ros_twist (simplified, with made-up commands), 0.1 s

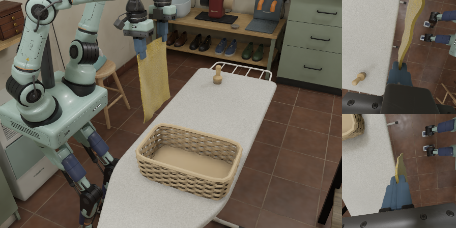R 332 30 1129, 8 -5 -100, -100 0 -8, 3. L 333 197 1129, 7 -17 -98, -100 0 -7, 3. Camera 900 -891 1632, -36 73 -58, 90 43 -2

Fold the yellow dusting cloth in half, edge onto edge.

right_twist: {linear: {x: 0.092, y: 0.000, z: -0.210}, angular: {x: -0.01, y: -0.14, z: -0.01}}
right_gripper: {position: 0.000}
left_twist: {linear: {x: 0.093, y: -0.006, z: -0.213}, angular: {x: 0.06, y: -0.20, z: -0.01}}
left_gripper: {position: 0.000}
